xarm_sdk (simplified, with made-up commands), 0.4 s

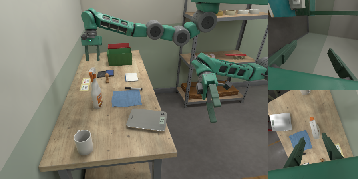R 527 -669 313, 27 21 -94, 60 -80 -1, 54. L 568 57 296, 75 54 -38, 41 7 91, 104. Base. Camera 1141 167 712, -65 -55 -52, -63 77 -3
right.set_servo_cartesian([527.1, -668.8, 312.7, -179.7, -19.8, 36.9])
right.set_gripper_position(441)
left.set_servo_cartesian([568.2, 56.8, 296.0, 112.5, -9.4, 121.7])
left.set_gripper_position(850)
base.move(0.0, 0.0, 0.0)

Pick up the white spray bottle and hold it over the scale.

right.set_servo_cartesian([529.1, -672.0, 308.1, -179.8, -20.1, 37.2])
left.set_servo_cartesian([567.5, 54.6, 295.9, 111.6, -10.1, 120.9])
